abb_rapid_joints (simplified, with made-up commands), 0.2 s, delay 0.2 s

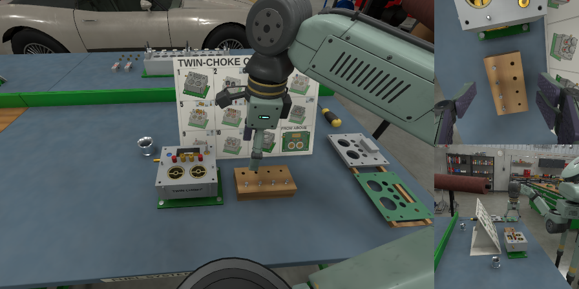R joints 69 111 -56 123 127 -104 149, 540 2 1008, -1 0 -100, 99 11 0, 81. Torso joints 583. Base. Head 13 45. Camera 235 18 1316, 69 15 -70, 22 -98 0
MoveAbsJ [69.3,110.6,-56.4,123.2,127.0,-103.9,148.5], v10, fine, tool0;
g_MoveTo 80.8;
Set_torso [583.2];
Set_base [0.0,0.0,0.0];
Set_head [12.6,44.8];

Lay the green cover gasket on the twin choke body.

MoveAbsJ [83.1,110.4,-62.5,120.4,122.2,-101.6,149.7], v300, fine, tool0;
Set_torso [584.4];
Set_base [0.1,-0.1,0.0];
